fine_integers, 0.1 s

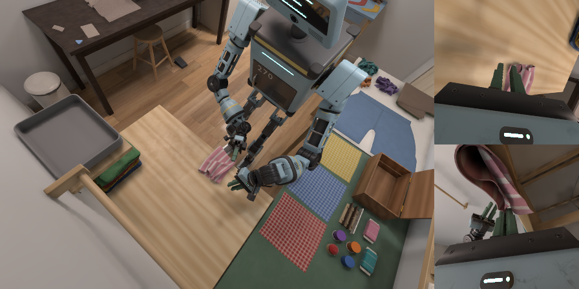R 430 114 776, 90 44 0, -10 20 -98, 3. L 569 209 851, 38 -37 -85, 10 -89 44, 15. Base. Camera 879 252 1709, -42 -24 -87, -70 70 14
42991,11421,77599,-12676,9985,-6943,272,56898,20892,85143,26595,2518,4942,1527,0,0,0

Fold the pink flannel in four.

42993,11412,77593,-12677,9980,-6949,103,57099,18784,84467,26733,2429,4932,2167,0,2,-1
